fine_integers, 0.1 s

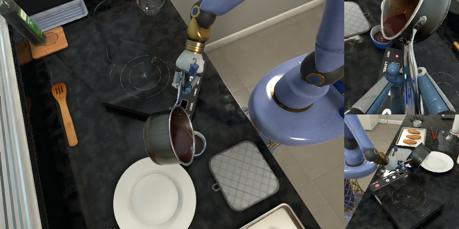R 470 -132 1026, 52 50 -69, 58 -80 -14, 33, tips 0 32 106, -13 -6 124, 14 -22 107. Camera 589 126 1596, -10 -35 -93, -91 42 -6
47012,-13193,102628,-24921,-7286,-9813,3258,0,3234,10555,-1268,-636,12385,1424,-2216,10733

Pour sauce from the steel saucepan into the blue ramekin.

46962,-13197,102880,-24609,-7190,-10167,1726,0,934,13055,1413,1929,2791,-1876,-415,2433
